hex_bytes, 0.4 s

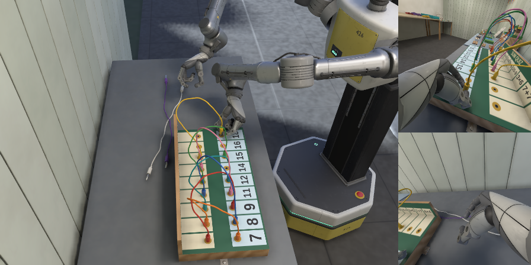R -28 935 1200, 2 70 -71, -100 0 -3, 11, tips 16 31 122, 18 70 124, 6 47 80, -11 43 71. L 87 997 997, -56 70 -44, -61 1 79, 0, tips 18 -38 122, 19 -62 123, 7 -47 74, -11 -43 66. Base. Camera 1056, 0 71 71, 100 0 0

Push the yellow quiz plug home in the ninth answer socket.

8017FC7FC800800800E448008008008008008008008008008008008007AC7FB864800800800FFF8008008008008008008017FF7DD8007F07C6800800800
